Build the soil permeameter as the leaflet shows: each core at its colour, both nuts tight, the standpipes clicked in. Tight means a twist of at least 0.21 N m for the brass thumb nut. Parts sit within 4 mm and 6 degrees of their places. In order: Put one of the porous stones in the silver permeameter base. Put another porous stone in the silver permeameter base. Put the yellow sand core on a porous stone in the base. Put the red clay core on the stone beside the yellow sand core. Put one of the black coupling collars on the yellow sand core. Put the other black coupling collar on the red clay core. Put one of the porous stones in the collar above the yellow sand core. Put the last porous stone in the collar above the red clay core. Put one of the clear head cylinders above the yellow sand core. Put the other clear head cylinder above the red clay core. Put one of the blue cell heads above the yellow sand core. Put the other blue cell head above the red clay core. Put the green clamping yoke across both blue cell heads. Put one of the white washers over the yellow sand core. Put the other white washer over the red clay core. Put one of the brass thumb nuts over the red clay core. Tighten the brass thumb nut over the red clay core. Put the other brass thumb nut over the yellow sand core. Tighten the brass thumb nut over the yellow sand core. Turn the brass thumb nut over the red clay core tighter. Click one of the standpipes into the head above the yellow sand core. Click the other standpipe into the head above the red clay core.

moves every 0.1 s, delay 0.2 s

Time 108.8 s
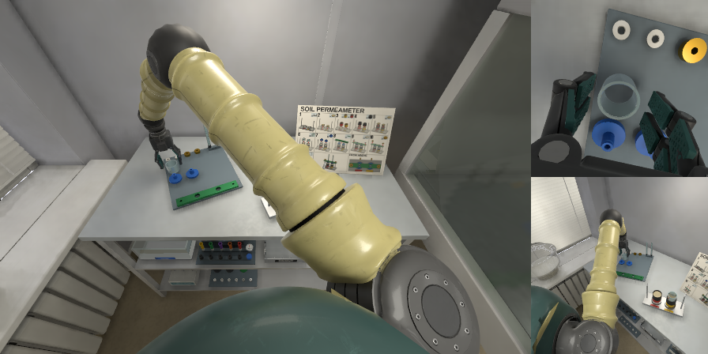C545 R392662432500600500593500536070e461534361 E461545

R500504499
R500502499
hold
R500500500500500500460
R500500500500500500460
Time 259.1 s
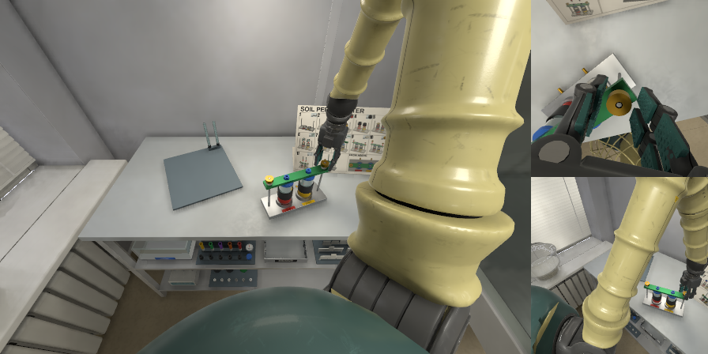C545 R557630398500600500585500447041e553469338 E461545

R499500500500466501500
R499500500501486500500
hold
hold
R500499499
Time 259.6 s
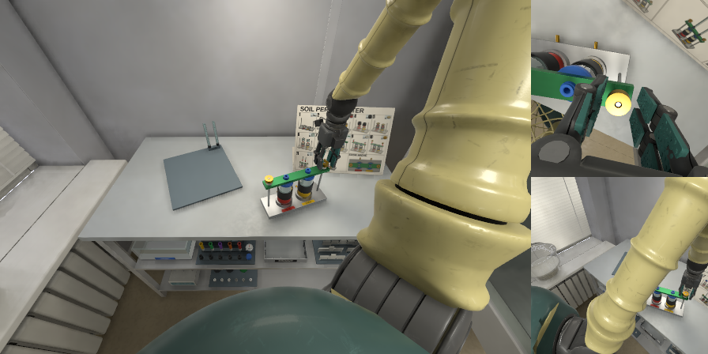C545 R557630398500600500597500525041e569470336 E461545

hold
R500500500500501500460
hold
hold
hold
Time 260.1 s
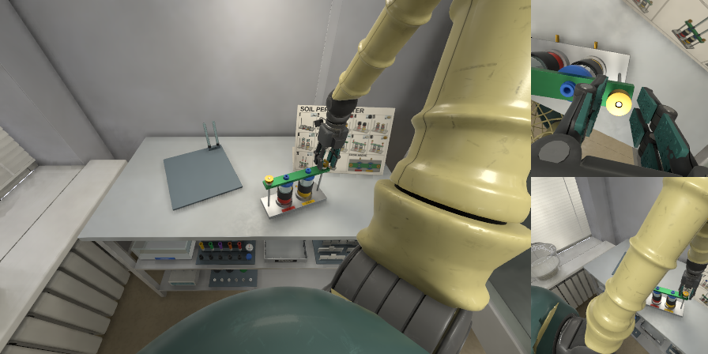C545 R557630398500600500597500524040e569470336 E461545

R500499499499508500500
R500499500499528500500
R500499500500546500500
R500499500500552499500
R501499500500553499500
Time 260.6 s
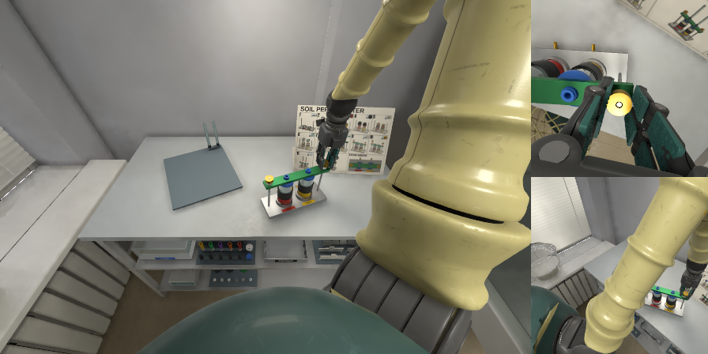C545 R557630398500600500600500505027e565470336 E461545

R501499500500553499500
R501499500499552499500
R501499500499552499500
R501499500499552499500
R502498500499553499500e457506505
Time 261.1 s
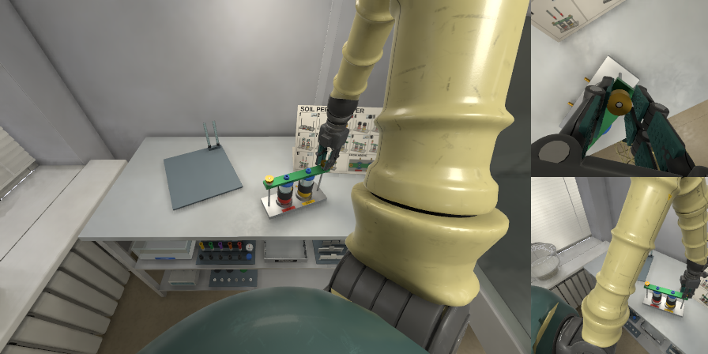C545 R557630398499600500559501419027e545469339 E461545

R502498500499552498500
R502498500499552498500
R502498501499553499500
R502498501500553499500e453515506
R502498501500553499500
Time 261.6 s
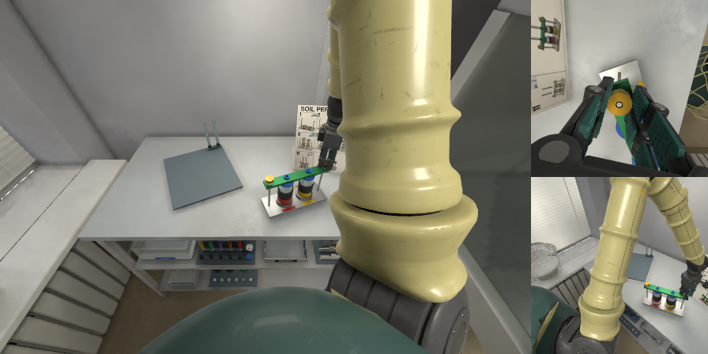C545 R557630397499600500465500406027e523472342 E461545

R502498501499552499500
R503498501499552499500
R503498501500553498500
R503498500500553498500
R503498501500552498500
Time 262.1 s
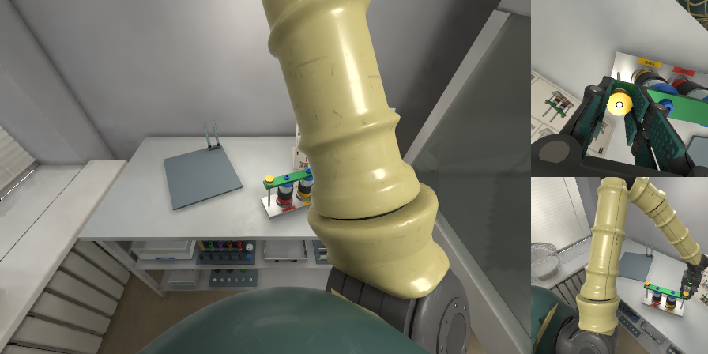C545 R557631397498600500402498478027e499482346 E461545

R503498501500545499514
R503498501500524499500
R503498500
hold
R499500499500492499500
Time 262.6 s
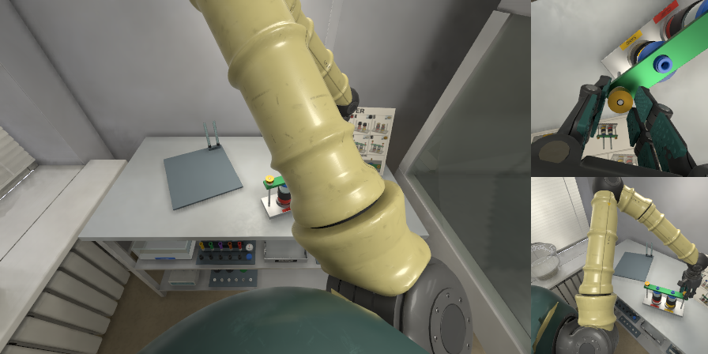C545 R557630398499600500417499556040e482494348 E461545

R499500499500471499500
R500500499500454500500
R502499499500448500500
R501499500500448500500
R499499500500448500500
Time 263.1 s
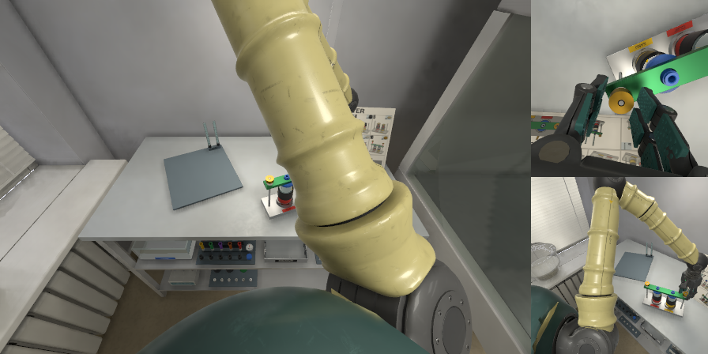C545 R557631397500600500402500521041e489488347 E461545

R499500500500448500500
R500500500500447500500
R500500500500447500500
R499499500500448500500
R498499499500448500500
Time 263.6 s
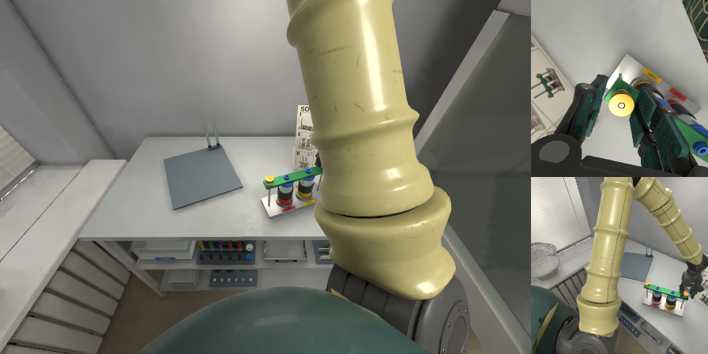C545 R557630398500600500429500429041e511476344 E461545

R499499499500448500500
R500500500500447500500
R499500500500447500500
R499500500500449500500
R498499500500449501500
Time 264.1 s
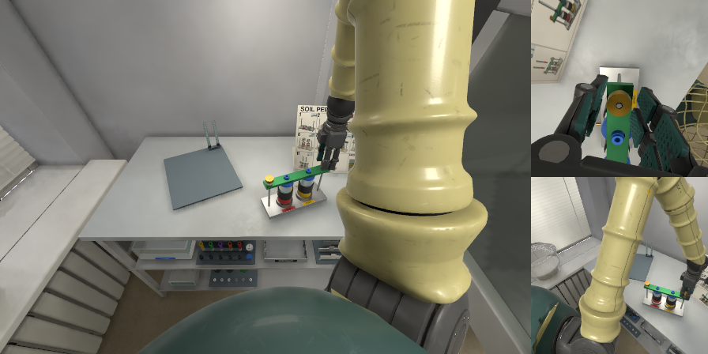C545 R557630398500600500522500402041e534470341 E461545

R499499499500448501500
R499500499500447500500
R499500499501448500500e539502496
R498500500501448500500
R499500499500456500500
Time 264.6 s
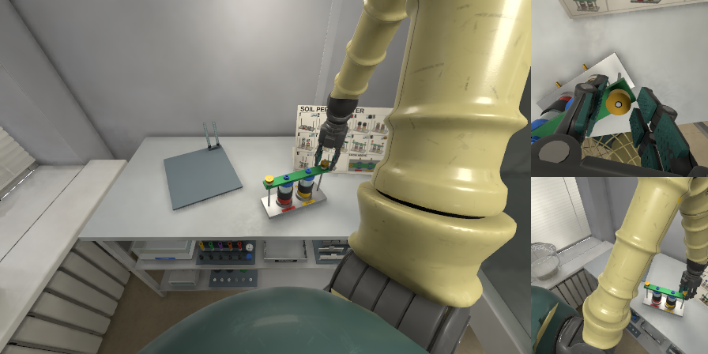C545 R557630398500600500593500464041e554469338 E461545

R500500499500476500500
hold
hold
hold
hold
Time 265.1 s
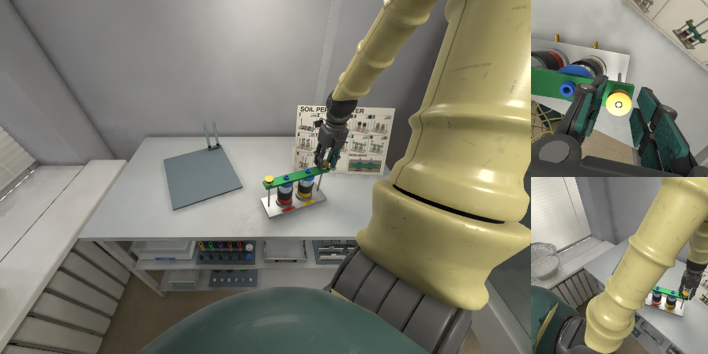C545 R557631398500600500597500525041e568470336 E461545

R500499500500500500460
hold
hold
hold
R500500500500502500500
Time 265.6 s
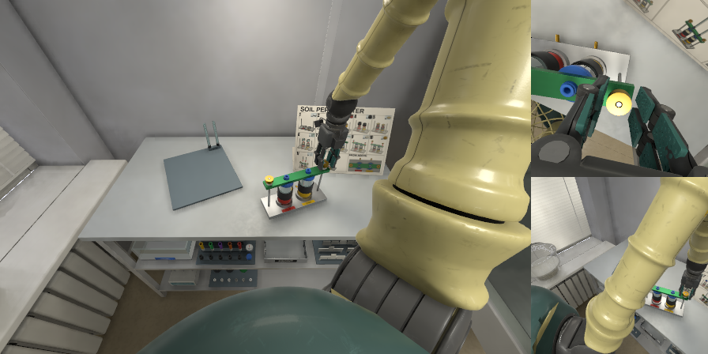C545 R557631398500600500597500524029e568470336 E461545

R500500500500518500500
R500500500500539500500
R500500500500550500500
R500500500499552499500e464498504
R501500500499553499500
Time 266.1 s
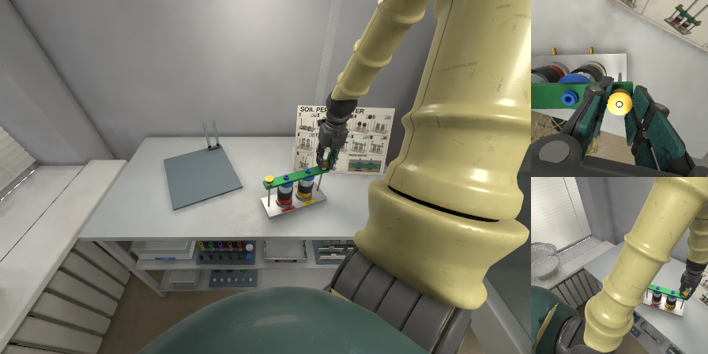C545 R557631398500600500600500496027e561469337 E461545

R501500500500553499500
R501499500500552499500
R501499500500552499500
R502499500499553499500
R502499500499553499500
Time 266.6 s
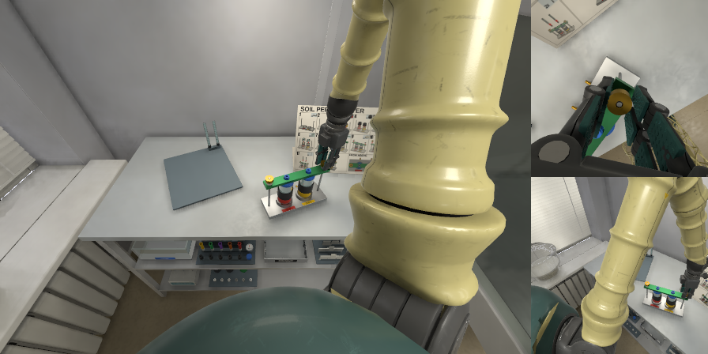C545 R557630398499600500551501414027e542469340 E461545

R502499500500553499500
R502499500500553499500
R502499500499552499500
R502499501499553498500
R502499501499553498500
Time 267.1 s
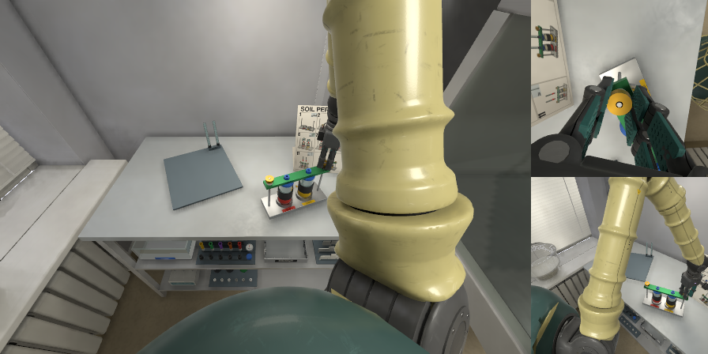C545 R557631397498600500456500410027e520473343 E461545

R502498501500552498500
R502498501500552499500
R503498501500552499500
R503498501500553498500
R503498501500552498500
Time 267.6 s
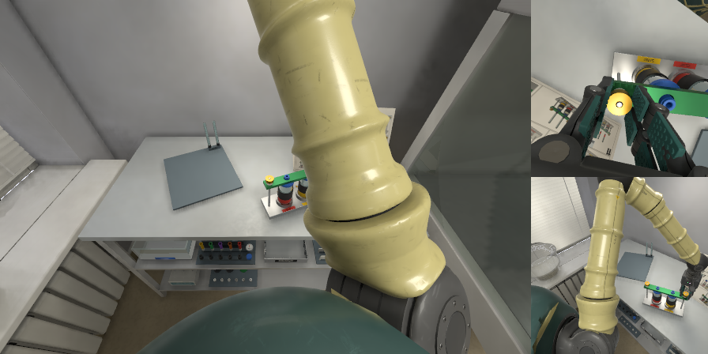C545 R557631397499600500401499488027e495484346 E461545

R503498501500535498500
R503498501500514499500
hold
hold
R500500500500500500500
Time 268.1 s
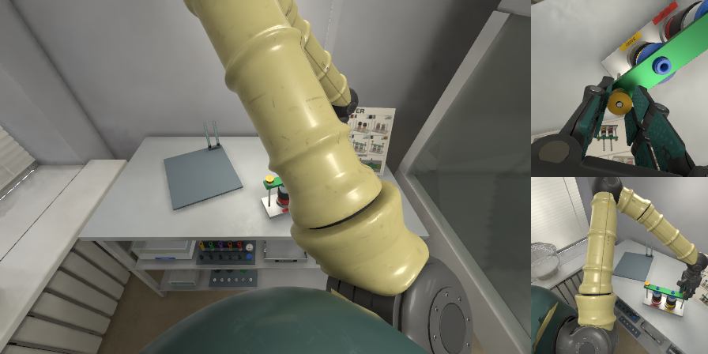C545 R557631397499600499417500556027e481495349 E461545

hold
hold
hold
R500500500500500500500
hold
